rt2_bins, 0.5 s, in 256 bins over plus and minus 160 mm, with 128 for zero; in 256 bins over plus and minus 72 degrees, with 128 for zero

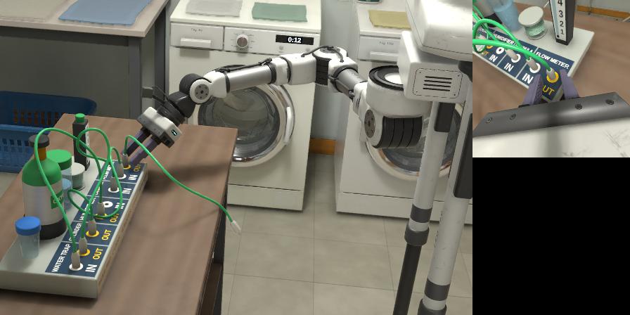R 826 -49 912, 60 51 -62, 65 -76 -1, 34. Base. Camera 456 1499 1735, 7 -89 -46, -99 -10 5

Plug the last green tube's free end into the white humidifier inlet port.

0 92 97 157 118 140 127 177 128 128 128
